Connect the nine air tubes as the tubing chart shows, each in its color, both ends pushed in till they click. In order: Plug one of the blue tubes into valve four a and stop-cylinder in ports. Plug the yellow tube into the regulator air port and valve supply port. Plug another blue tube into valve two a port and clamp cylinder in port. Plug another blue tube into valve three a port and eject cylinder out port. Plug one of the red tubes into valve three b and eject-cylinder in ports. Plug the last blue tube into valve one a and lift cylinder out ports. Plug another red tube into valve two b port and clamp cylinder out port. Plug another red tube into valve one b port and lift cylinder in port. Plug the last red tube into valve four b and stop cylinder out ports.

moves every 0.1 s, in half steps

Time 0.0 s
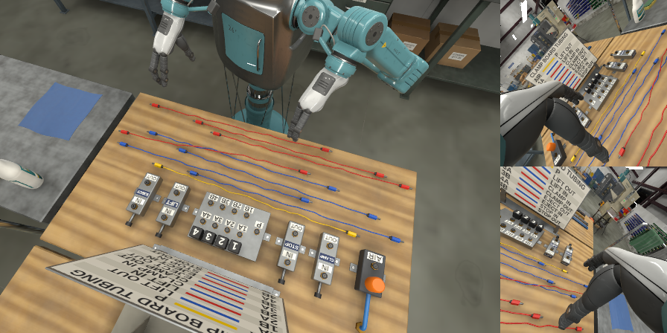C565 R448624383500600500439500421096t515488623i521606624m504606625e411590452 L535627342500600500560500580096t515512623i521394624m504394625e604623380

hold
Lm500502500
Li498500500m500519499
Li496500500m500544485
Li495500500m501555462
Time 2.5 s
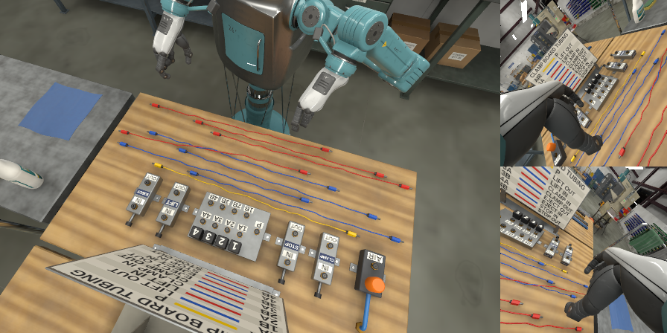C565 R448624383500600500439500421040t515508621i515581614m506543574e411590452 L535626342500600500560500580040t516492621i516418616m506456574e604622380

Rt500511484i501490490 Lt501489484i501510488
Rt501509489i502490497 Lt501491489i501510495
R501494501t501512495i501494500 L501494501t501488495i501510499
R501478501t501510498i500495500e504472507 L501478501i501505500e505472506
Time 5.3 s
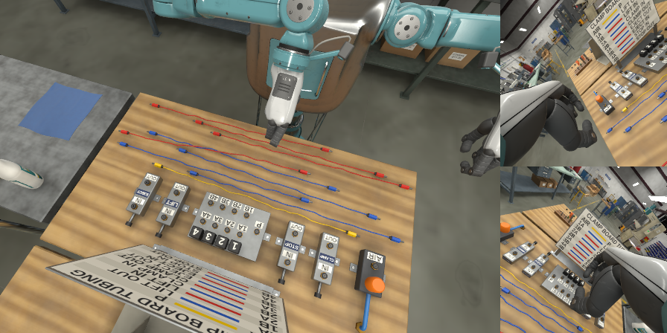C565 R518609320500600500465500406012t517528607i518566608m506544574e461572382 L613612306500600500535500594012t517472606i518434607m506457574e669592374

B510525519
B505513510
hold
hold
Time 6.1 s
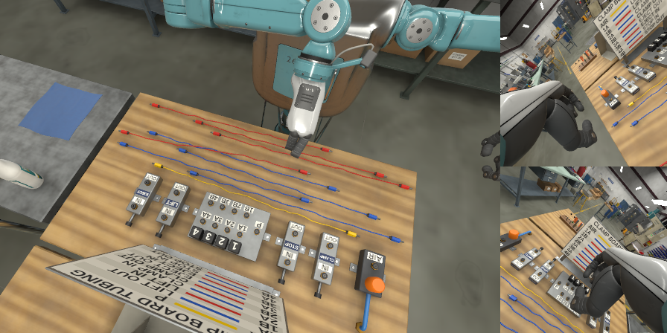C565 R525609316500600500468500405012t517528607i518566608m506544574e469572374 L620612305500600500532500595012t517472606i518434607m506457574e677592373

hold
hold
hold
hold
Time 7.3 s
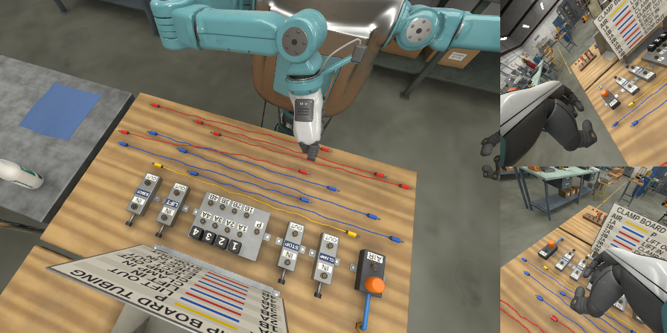C565 R539614320546587516478529407012t517528607i518566608m506544574e462583372 L620611305500600500532500595012t517472606i518434607m506457574e677592373

R553492519529504419500e459572502
R545474516533508411500e456578508
R528456510536514405500e453586516
R504438499540520399500e454594523
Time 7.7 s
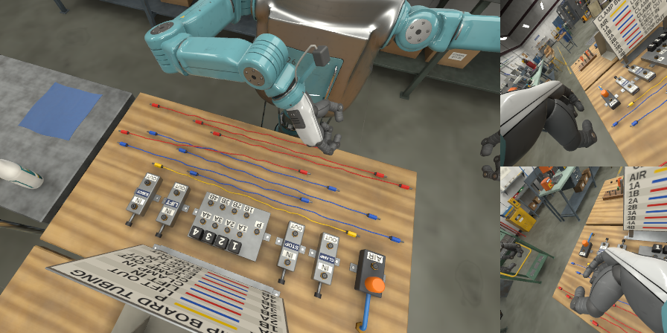C565 R549605323590535526501558419012t517528607i518566608m506544574e453599374 L620611305500600500532500595012t517472606i518434607m506457574e677592373

R477424483546526393500e455596533
R442422469549532390500e455600543
R400428453552536388500e456598553
R360442441555540388500
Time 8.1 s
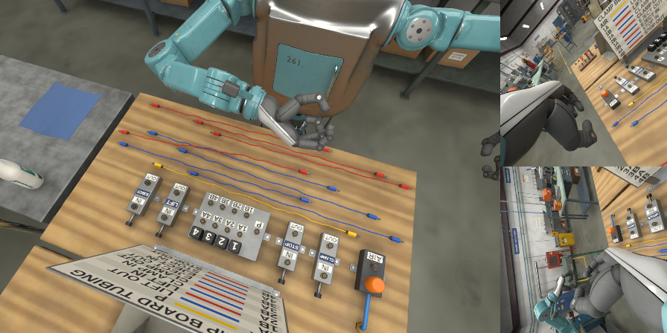C565 R534586315588453500537570438012t517528607i518566608m506544574e444619382 L620611305500600500532500595012t517472606i518434607m506457574e677592373

R322468435558546388500
R291498436558548388500
R268536444556552389500
R256574460557554394500
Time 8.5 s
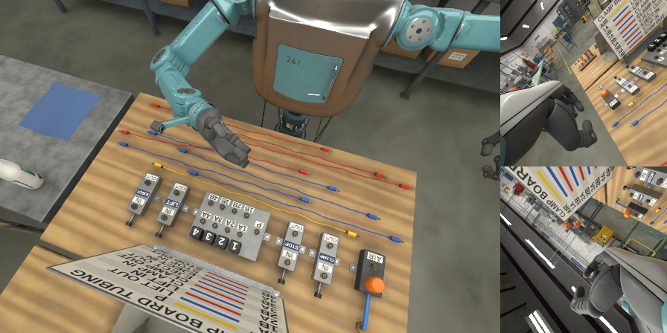C565 R486587300521417449566551445012t517528607i518566608m506544574e437637400 L620611305500600500532500595012t517472606i518434607m506457574e677592373

R250606484556556398500
R253634511553560401500e480540602
R262656541551562402500
R277666567549564402500
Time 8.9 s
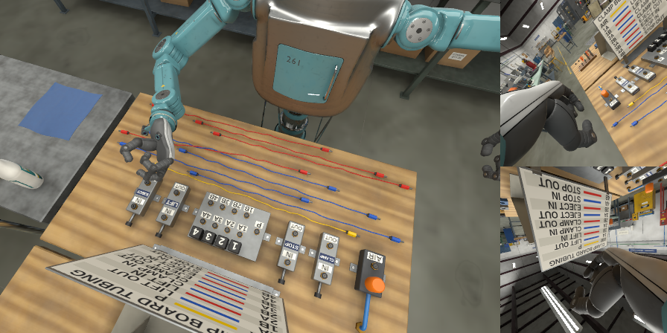C565 R432618304444455430567524430012t517528607i518566608m506544574e432645421 L620611305500600500532500595012t517472606i518434607m506457574e677592373

R297662592541566403500
R325652611531568404500e484488574
R351634622521570410500e483478564
R378612624514570420500e485476552
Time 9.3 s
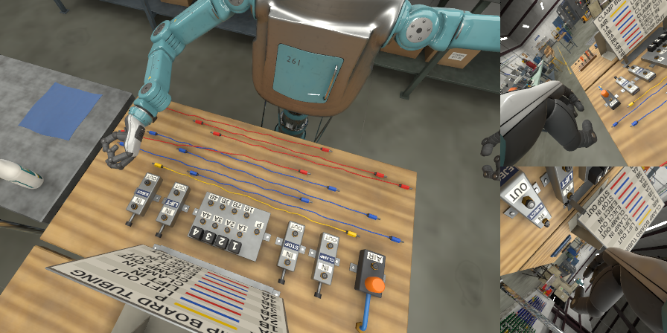C565 R395650329408520465536505407012t517528607i518566608m506544574e428643438 L620611305500600500532500595012t517472606i518434607m506457574e677592373

R405590619508568431500e488476540
R427568607503564443500e489476532
R444550596499558455500e490478525
R459540583497550464500e491480519
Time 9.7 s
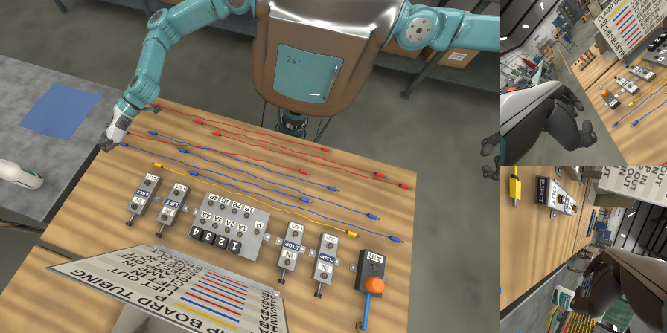C565 R381666353417555505493499400012t517528607i518566608m506544574e426638445 L620611305500600500532500595012t517472606i518434607m506457574e677592373

R470528568497542473500e492482515
R478520553498534480500e495486510
R485512538498526486500e497490506
R492508527498518491500
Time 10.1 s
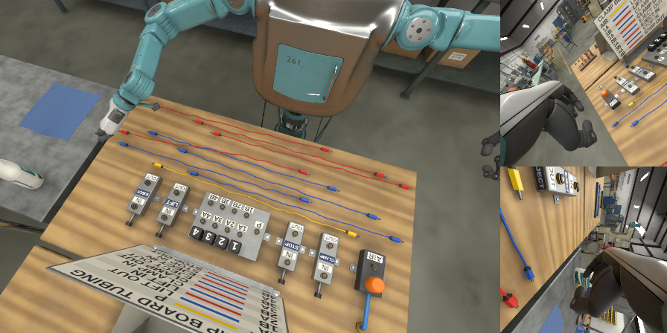C565 R377670364428566522471500404012t517528607i518566608m506544574e424635448 L620611305500600500532500595012t517472606i518434607m506457574e677592373

hold
hold
hold
R500500500501500499500 L500502500
L501506499501498501500
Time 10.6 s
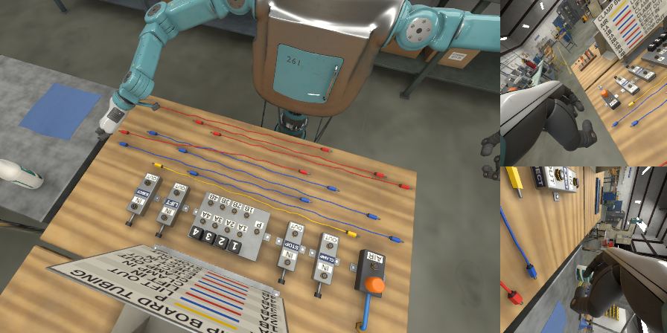C565 R377670365429567523469500405012t517528607i518566608m506544574e424635449 L620612305500600500532500595012t517472606i518434607m506457574e677592373

L502516496506496503500
L502530493510494505500
L498544491512494508500
L493556490515492508500e495548480
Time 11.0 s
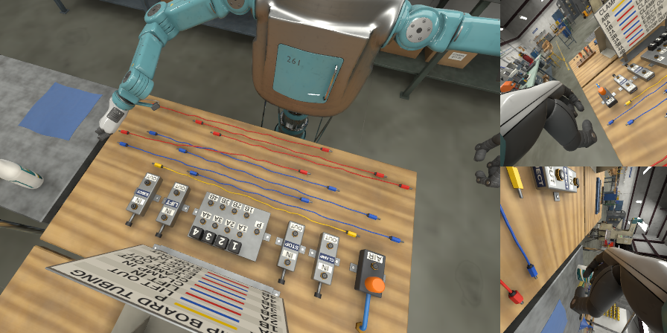C565 R377670365430567523469500405012t517528607i518566608m506544574e424635449 L620617304496600506529496596012t517472606i518434607m506457574e677596371

Re500500500 L488568490518490508500e492556470
L478578490521492508500e486560467
L465586491525494507500e478562458
L452594495527494506500e470564455
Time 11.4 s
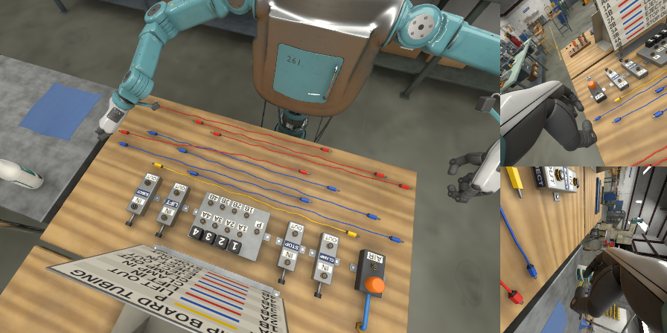C565 R377670365430567523469500405012t517528607i518566608m506544574e424635449 L615633302490597521524482596012t517472606i518434607m506457574e673609364

L436596498527496500500e459566446
L423596505526500496500e448562439
L409592510524504491500e435558435
L397586518522506488500e425548433
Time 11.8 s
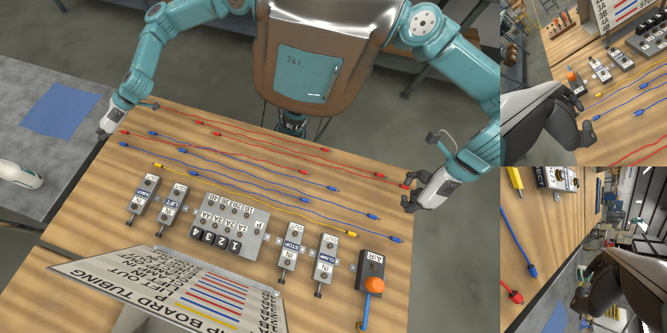C565 R377670365430567523469500405012t517528607i518566608m506544574e424635449 L599654304492592539522463590012t517472606i518434607m506457574e663622352

L391578523516510482500e415538434
L391572529511514476500e407528433
L394562532506516471500e400514437
L401552534497516467500e395504441
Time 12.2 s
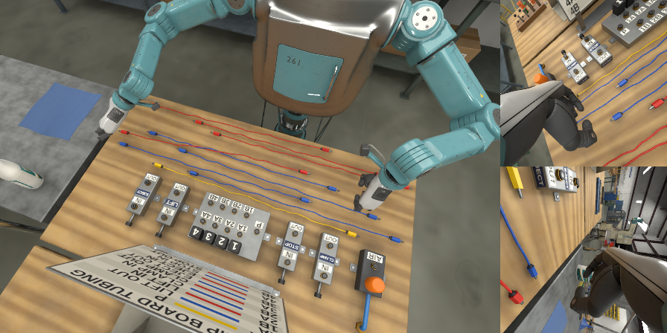C565 R377670365430567523469500405012t517528607i518566608m506544574e424635448 L577669310511587548523451584012t517472606i518434607m506457574e643628337

L409540531489518464500e393492448
L421532529482518462500e392484455
L432522521475518463500e393476465
L443514514469518466500e401470474
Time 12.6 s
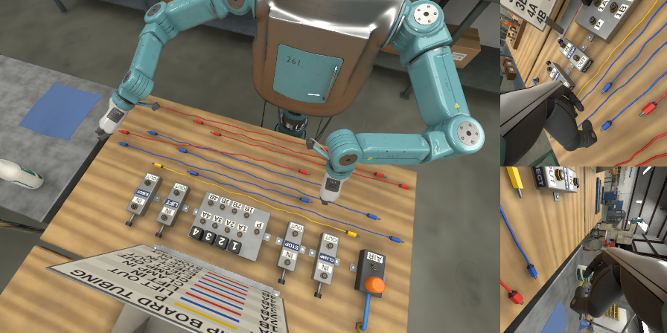C565 R377670365430567523469500405012t517528607i518566608m506544574e424635449 L561676315540585534521456587012t517472606i518434607m506457574e620625328

L453506508465516467500e405464481
L462500500462514470500e411462489
L468492494463514474500e420464495
L474486489463514477500e429464499
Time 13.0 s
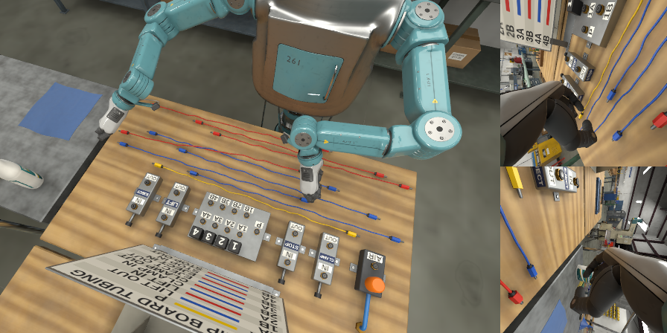C565 R377670365430567523469500405012t517528607i518566608m506544574e424635448 L553675314561579506523475594012t517472606i518434607m506457574e601617325

L478484488464512481500e440468503
L482484489468510486500e450472505
L486484491474508489500e462476505
L489486491481506491500e471480504
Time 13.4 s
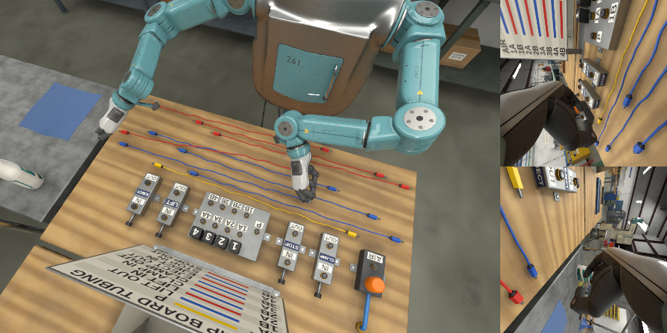C565 R377670365430567523469500405012t517528607i518566608m506544574e424635449 L549672311569570483529495596012t517472606i518434607m506457574e590611326

L493490493486504494500
hold
hold
hold
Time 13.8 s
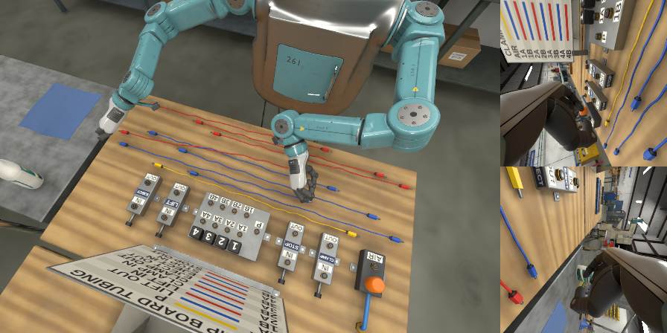C565 R377670365430567523469500405012t517528607i518566608m506544574e424635449 L549670310571567477530500595012t517472606i518434607m506457574e587610326

R500530500 L499532501e487500504
R499564501 L499564501e480516508
R499588501499498501500 L499586501e478540512
R499592501 L497592503e482552513
